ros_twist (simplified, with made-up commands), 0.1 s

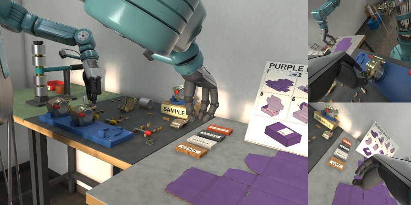R 521 -242 147, 0 0 -100, 100 0 0, 17, tips 15 31 124, 21 62 126, 4 63 125. L 419 180 104, 0 1 -100, 3 100 1, 15, tips 15 -26 124, 15 -68 126, 7 -43 73. Base. Camera 76 -669 335, 57 78 -25, 82 -57 6

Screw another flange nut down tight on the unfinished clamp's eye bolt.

right_twist: {linear: {x: 0.000, y: 0.000, z: 0.000}, angular: {x: 0.00, y: 0.00, z: 0.00}}
right_gripper: {position: 0.017}
right_thumb: {thumb_x: 0.000, thumb_y: 0.000, thumb_z: 0.000}
right_index: {index_x: 0.000, index_y: 0.000, index_z: 0.000}
right_middle: {middle_x: 0.000, middle_y: 0.000, middle_z: 0.000}
left_twist: {linear: {x: 0.000, y: 0.000, z: 0.000}, angular: {x: 0.00, y: 0.03, z: 1.70}}
left_gripper: {position: 0.015}
left_thumb: {thumb_x: 0.000, thumb_y: 0.000, thumb_z: 0.000}
left_index: {index_x: 0.000, index_y: 0.000, index_z: 0.000}
left_middle: {middle_x: 0.000, middle_y: 0.000, middle_z: 0.000}
cmd_vel: {linear: {x: 0.000, y: 0.000}, angular: {z: 0.00}}
